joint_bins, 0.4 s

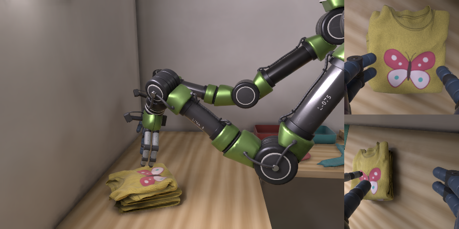R joints -3 46 59 73 -102 75, 727 -10 171, 18 58 -80, 48 -76 -44, 89, tips 0 -54 146, 12 52 147, -12 53 147. L joints 0 24 105 28 -95 127, 639 185 137, 19 12 -98, 51 -86 -1, 87, tips 0 60 146, 12 -44 147, -12 -44 147. Torso joints 540. Base. Camera 283 991 467, 31 -92 -23, -95 -31 -3

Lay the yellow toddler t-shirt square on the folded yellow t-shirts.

128 128 128 128 128 128 181 128 128 128 128 128 128 128 128 128 129 125 149 114 132 118 176 128 128 128 128 128 128 128 128 128 128 128 128 128
